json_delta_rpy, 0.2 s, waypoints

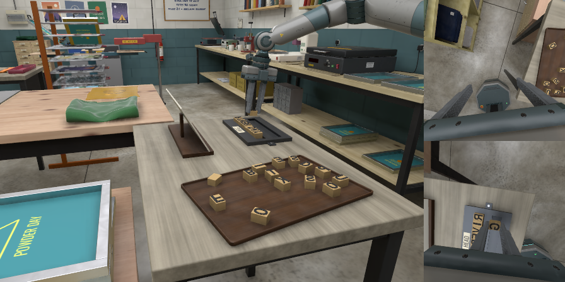R 189 -872 55, 12 -5 -99, -91 38 -13, 31. L 565 -99 219, 0 0 -100, 0 -100 0, 128. Base. Camera 1047 -86 361, -59 -72 -35, -77 64 -1

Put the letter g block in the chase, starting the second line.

{"right": {"position": {"x": -2.8, "y": -2.8, "z": -0.6}, "rotation": {"roll": 0.1, "pitch": 0.1, "yaw": -0.7}, "grip": 0.00}, "left": {"position": {"x": 0.0, "y": 0.1, "z": 0.0}}, "base": {"forward": 0.1, "left": 0.0, "turn_left": 0.0}}
